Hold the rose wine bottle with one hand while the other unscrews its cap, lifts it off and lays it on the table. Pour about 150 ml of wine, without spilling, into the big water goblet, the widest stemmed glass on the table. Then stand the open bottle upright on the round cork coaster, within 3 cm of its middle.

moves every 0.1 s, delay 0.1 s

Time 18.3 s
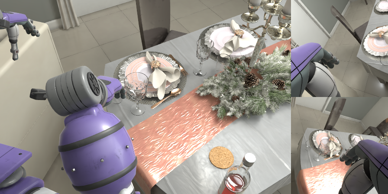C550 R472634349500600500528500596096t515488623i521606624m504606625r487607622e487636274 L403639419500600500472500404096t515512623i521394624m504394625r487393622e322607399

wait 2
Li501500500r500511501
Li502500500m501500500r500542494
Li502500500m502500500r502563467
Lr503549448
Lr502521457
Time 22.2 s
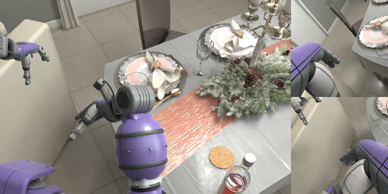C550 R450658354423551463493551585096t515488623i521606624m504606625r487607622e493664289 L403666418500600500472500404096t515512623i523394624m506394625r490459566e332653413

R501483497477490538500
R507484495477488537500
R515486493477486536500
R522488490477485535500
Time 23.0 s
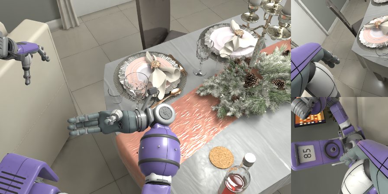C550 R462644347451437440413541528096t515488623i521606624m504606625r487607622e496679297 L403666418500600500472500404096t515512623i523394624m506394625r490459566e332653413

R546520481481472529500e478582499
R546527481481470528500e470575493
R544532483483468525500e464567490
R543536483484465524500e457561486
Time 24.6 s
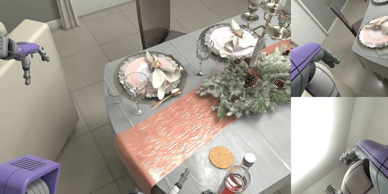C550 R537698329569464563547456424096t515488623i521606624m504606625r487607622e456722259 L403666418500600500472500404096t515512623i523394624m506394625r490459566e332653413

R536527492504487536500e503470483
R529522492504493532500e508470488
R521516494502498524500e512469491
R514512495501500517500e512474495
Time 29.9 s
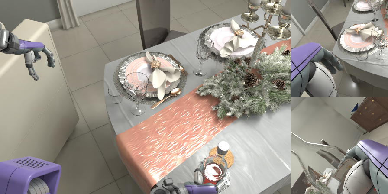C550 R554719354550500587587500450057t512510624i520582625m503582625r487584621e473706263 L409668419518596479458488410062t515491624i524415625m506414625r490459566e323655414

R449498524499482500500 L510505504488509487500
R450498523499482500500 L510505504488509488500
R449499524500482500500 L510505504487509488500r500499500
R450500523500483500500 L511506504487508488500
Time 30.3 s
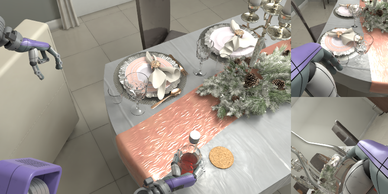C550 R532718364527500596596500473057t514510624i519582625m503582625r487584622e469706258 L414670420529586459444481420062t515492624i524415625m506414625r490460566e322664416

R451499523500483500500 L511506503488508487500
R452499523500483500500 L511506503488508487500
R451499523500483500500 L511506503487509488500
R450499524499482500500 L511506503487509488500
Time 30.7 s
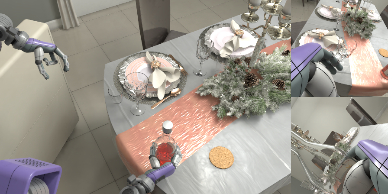C550 R511719374503499600600500497057t514510624i519582625m503582625r487584622e467708257 L419671421537571441431478431062t515492624i524415625m506414625r490459566e323675417

R451498524499482500500 L511506503487508488500
R451498524500483500500 L511506503488508487500
R450499524500483500500t507540491i501475496r500492499 L512506503488508487500
R450499524499483499500 L512507503487509488500
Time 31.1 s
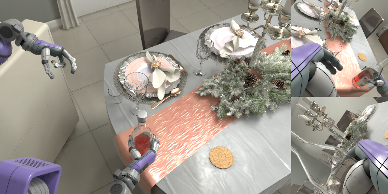C550 R490719384479499598598500521057t514510624i519582625m503582625r487584622e469709260 L424673422539552424420479444062t515492624i524415625m506414625r490459566e328685417

R451499524499482499500 L512507503487509488500
R451499525499482500500 L512507503487509488500
R450499525499483500500 L512506502487508487500
R450499525499483500500 L513506502487508488500
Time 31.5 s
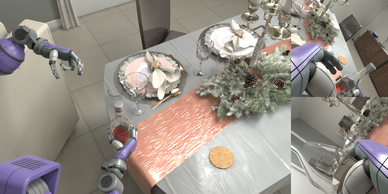C550 R469719394456499590590500544057t515510624i520582625m503582625r487583622e476709268 L429675423536531412410485458062t515492624i524415625m506414625r490459566e337693415

R452499524500483500500 L513506502488508488500
R458499521500485500500 L511505501490508489500
R464499518499487499500 L509505501491506491500
R473499514499491499500 L507503501493505494500
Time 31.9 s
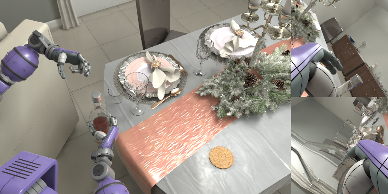C550 R448719404436499577577500564057t515510624i520582625m503582625r487583622e483711282 L434677423529509405404495471062t515492624i524415625m506414625r490459566e348697412

R481499510499493499500 L505502500495503495500
R491499504
L500501499
hold
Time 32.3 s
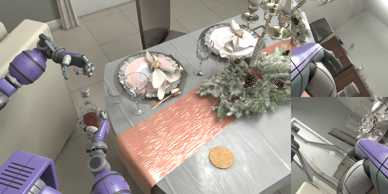C550 R439719408429500570570500571057t515510624i520582625m503582625r487583622e485713290 L436677423524500403403500476062t515492624i524415625m506414625r490459566e353697410

Rt504540491 L500500500
L500500500500501500500
hold
L500499499500500500500
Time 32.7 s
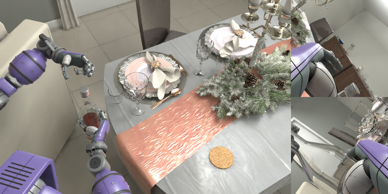C550 R439719408429500570570500571057t515510624i520582625m503582625r487583622e485713290 L436677424524500403403500476062t515492624i524415625m506414625r490459566e354696410

hold
hold
L503501495
L507503489
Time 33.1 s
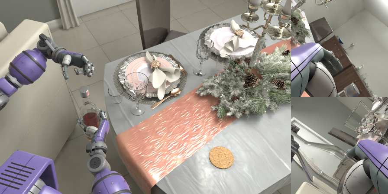C550 R439719408429500570570500571057t514510624i520582625m503582625r487583622e485713290 L436677423524500403403500476062t515492624i524415625m506414625r490459566e354696410

L511505481
L514506475e496516496
L514504472
L512503472t500497500i500503500m500503500
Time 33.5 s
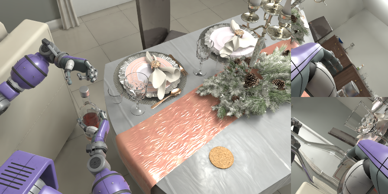C550 R439719408429500570570500571057t514510624i520582625m503582625r487583622e485713290 L440679416524500403403500476062t515492624i524415625m506414625r490459566e353701408

R500499500 L509502474t500495500i500505500m500505500
L506501478m501505500
L504500483t500490499i500505500m500504499r500500499
L503500487t500499500i500501500m500501500r500501500
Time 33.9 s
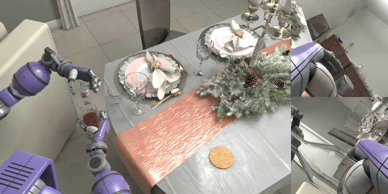C550 R439719408429500570570500571057t514510624i520582625m503582625r487583622e485713290 L444680406524500403403500476054t515488624i524419625m506418625r490459566e352707406

hold
hold
Li500499500
L500500499t500495500i500505500m500505500
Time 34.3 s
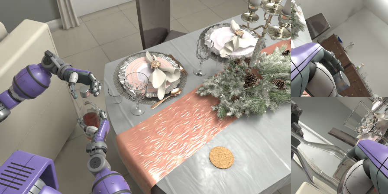C550 R439719408429500570570500571057t514510624i520582625m503582625r487583622e485713290 L445680403524500403403500476051t515486624i524420625m506419625r490460566e351709406

Lt500495500i500505500
Lt500495500i500505500m500505500
Lt500496500i500505500m500505500
Lt500496500i500505500m500505500
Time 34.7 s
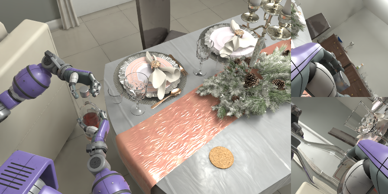C550 R439719408429500570570500571057t514510624i520582625m503582625r487583622e485713290 L445680403524500403403500476042t515482624i524425625m506424625r490460566e351709406

Lt500496500i500505500m500505500
Lt500496500i500505500m500505500
Lt500496500i500505500m500505500
Lt500496500i500505500m500505500
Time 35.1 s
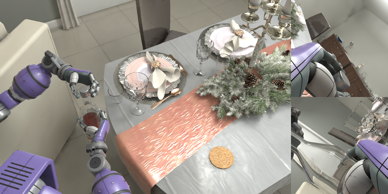C550 R439719408429500570570500571057t514510624i520582625m503582625r487583622e485713290 L445680403524500403403500476031t515477624i524432625m506431625r490460566e352709406

Lt500495500i500505500m500505500
Lt500495500i500505500m500505500
Lt499500500i500501500m500505500
Lm500505500
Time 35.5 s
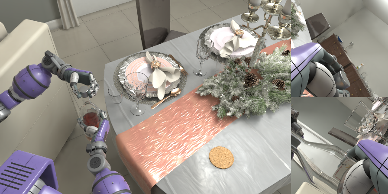C550 R439719408429500570570500571057t514510624i520582625m503582625r487583622e485713290 L445680403524500403403500476021t515473625i524437626m506437626r490460566e352709406

Lt501483495i499508497m500506497r500499498
Rt507540491r499492499 Lt504466487i498516494m499512493r500500497
Lt505456479i497521492m499518490r500500497
Lt504465483i496520492r500500497
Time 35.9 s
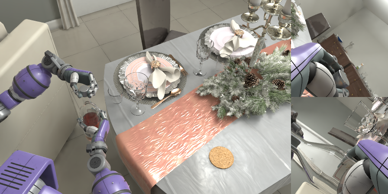C550 R439719408429500570570500571056t516510624i520582625m503582625r486583622e485713290 L445680402524500403403500476010t516467623i524440624m506442624r490460564e352709406

Rt502540491 L500500499i496520492r500500497
L500499498m500509495r500499497
L500499497t502469484r500499497
L501499496m500506497r500499497
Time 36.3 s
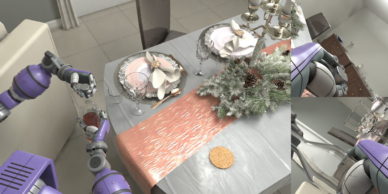C550 R439719408429500570570501571056t517510624i519582625m503581625r485582621e486712290 L445680402524500403403499476002t518463622i526442624m506449621r490459560e351709406

L501499495
L502499495r500499498
L501498496
Rt502539491m501488497 L501498496i493520492
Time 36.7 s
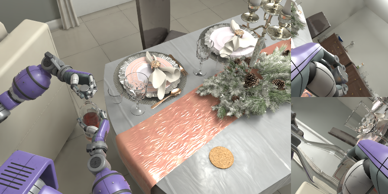C550 R439719408428500570570500572056t516510624i520582625m503581625r485583622e485712290 L445680401524500403403499476002t518463622i527442624m506449621r490457557e351710406

hold
L501499497
hold
Li494521490m499505497
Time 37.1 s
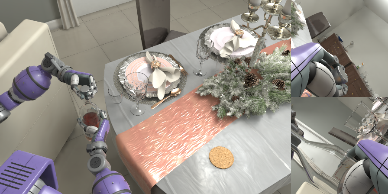C550 R439719408428500570570500572056t515510624i520582625m504581625r486583622e485713290 L445680400524500403403499476003t517463622i526441624m506449622r490456556e351710405

hold
hold
R499499500499502499500 L500498499500496499500
R500499500499503499500 L500498499500491499500
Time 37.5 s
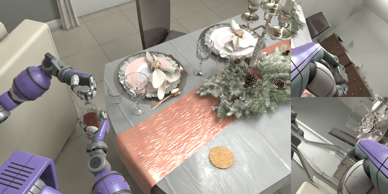C550 R439719408428500570570500572056t515510624i520582625m504581625r486583622e485713290 L446681400524500403403499476002t517463622i526442623m505449621r490456556e351710405

R500499500500505499500 L500498499499486500500
R500500500500506499500 L501499499499482500500t501468483m501503498r500501499
R500500500500507499500 L501499499499480499500e471512501
R500500501500507499500 L501499498499480499500m500501500r500501499
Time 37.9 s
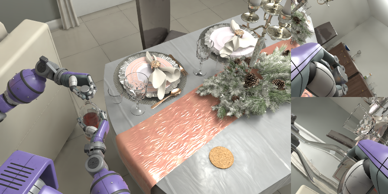C550 R440719408432500573573500568056t515510624i520582625m504581625r486583622e485713290 L446680400540502408408499460001t517463622i525444623m505451620r490455557e344714405

R500499501500507499500t501536493i501477497r501492499 L500499499498480500500
R500499501500507499500 L500499499498479500500
R499498500500500499500 L499500501500500500500
hold
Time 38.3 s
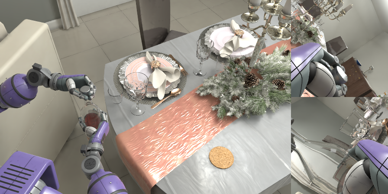C550 R440719408438500579579501562051t515513623i520581624m504579624r486581621e485714291 L448681400556503417417500444000t516463621i525445623m505450621r489455557e337715406

R499498501500499499500
hold
hold
R499498501501504498500 L499498501497491498500
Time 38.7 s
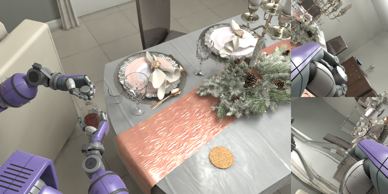C550 R440719408436500576576501564051t514513623i520580624m504579624r486581621e486713291 L448681400555504417417500445000t516463621i525445623m505450621r489455557e337715407

R498497501501507498500 L499497501495482497500
R498498500499499499500 L498499501499500500500
hold
L499499501499499499500
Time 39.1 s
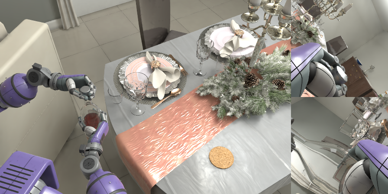C550 R440719408437500578578502563051t514513623i520580624m504579624r486581621e486713291 L448681400555505417417500445000t516462621i525445623m505450621r489455557e337715407

hold
R498499501
L499500501499498499500
R497498502501504499500 L498499502497491498500
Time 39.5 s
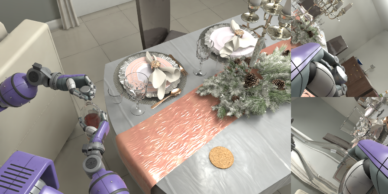C550 R440719408435500576576502565051t514513623i520580624m504579624r486581621e486712291 L448681400555505417417500445000t516462621i525445623m505450621r489455557e337715407

R496498502502507498500 L496498503495483496500
R497498501499499499500 L497499501500500499500
hold
L498499501499499499500i494519491m500501500
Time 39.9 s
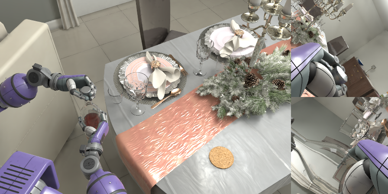C550 R440719408437500578578502563051t514513623i520580624m504579624r486581621e485714292 L448681400556506417417500444000t516462621i525445623m505450621r489455557e337715407

hold
hold
Rt505536493
Le507511493
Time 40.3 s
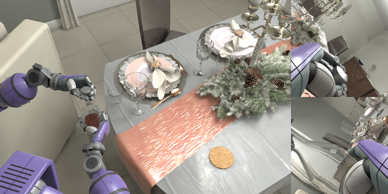C550 R441719408435500576576502565051t513513623i520580624m504579624r486581622e486712291 L448681400556506417417500444000t516463621i526445623m505450622r489455557e337714407

Le516520485
L500499499e524526479
R501498499 Le526524477
Lt502469484i493520490e528523476
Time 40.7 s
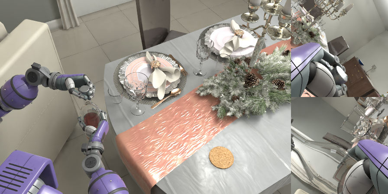C550 R440719408435501576576502565051t514513623i520580624m504579624r486581622e486712291 L447681400556506418417500444000t516462621i526445623m505450622r489456557e341720403

Le523517479
L500500499
hold
hold
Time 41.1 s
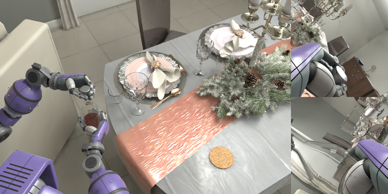C550 R440719408435501576576502565051t514513623i520580624m504579624r486581622e486712291 L448681400556506418417500444000t516462621i524445623m505450622r489456557e349726396

hold
R500498500500502499500 L501500499499495500500
R500498500500503499500 L501500499499491500500e490505500
R499498499500504499500 L501500499499487499500e483504502
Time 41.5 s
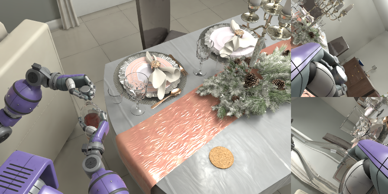C550 R440719408436501577577502564051t514513623i520580624m504579624r486581622e486712291 L448681400558506419419500442000t516462621i524445623m505450622r489455557e349726396

R499498500500505499500 L501500500499484499500e480503504
R499498500500506499500 L501500500499483499500e481503503
R500498500500506499500t505536493 L501500499500483499500e485503501
R500497500500506499500 L501500499500482499500e490504498
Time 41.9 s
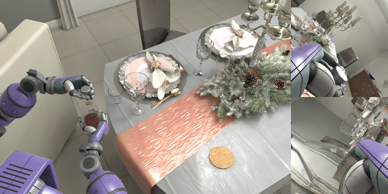C550 R440719408440501580580502560051t514513623i520580624m504579624r486581622e485714292 L449681401572507431431500428000t516462621i524445622m505450622r489455557e342727398

R499498500500506499500 L500500499499483499500e496507495
R499498500500505499500 L500500499499485499500e501508493
R499498500499504499500 L501500499499488499500t501476489i496515493m500500499e504507493
L501499499499493499500t500492497i498505498m500500499r500501500
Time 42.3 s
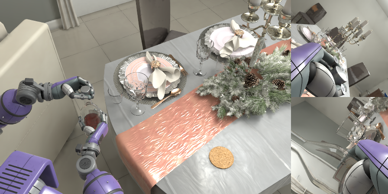C550 R441719409445501584584502555051t514513623i520580624m504579624r486581621e484717293 L449681401586507449448501414000t516462621i524445622m505450622r489455557e339728397

L500500500t500501500i501500500m500499500r500500501e498499502
L499500500t500501500i501499500r500500501e494496505
L498500501t500501500i501499500m500498501e493495505
L498500500t500501500i500499500m500497501e495497503
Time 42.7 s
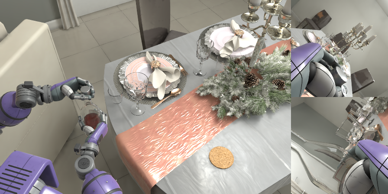C550 R440719409447501585585502553051t514513623i520580624m504579624r486581622e484717293 L449681402588507454454501411004t515465622i524443623m505449622r489455557e338728398

R500498499 L497500501t500505500i500494500m500491501r500501501
Rt506536492m500491498r501491498 L497500501t500514502i500484502m500482502r501503504
L496499502t500520502i500479502m501478502r500502505
L496499501t500520502i499479502m501478502r500501505
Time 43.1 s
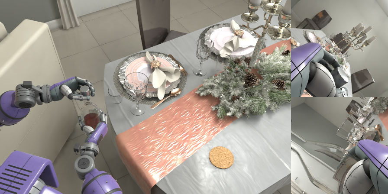C550 R440719409447501585585502553051t514513623i520580624m504579624r486581621e484717293 L448681402589506454454501411019t515472622i525435624m505439623r490457559e337727399

L496499501m501484501r500502504
L497500501i499495500r500502503
L497500501i500499500
L498500501t500501500r500500501
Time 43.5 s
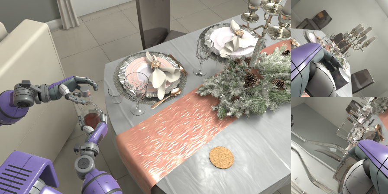C550 R440719409447501585585502553051t515513623i520580624m503579624r486581621e484717293 L447681403589506454454501411059t515490624i524415626m506417625r490459565e335727399

L498499501
L498494501500502500500
L497487502500505500500
L496479504500508500500
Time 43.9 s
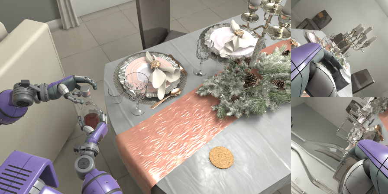C550 R441719409447501585585502553051t515513623i520580624m503579624r486581621e484717293 L446680403588506453453500412062t515492624i524415626m507415625r490460566e335726400

L498500500500500500500
hold
hold
hold
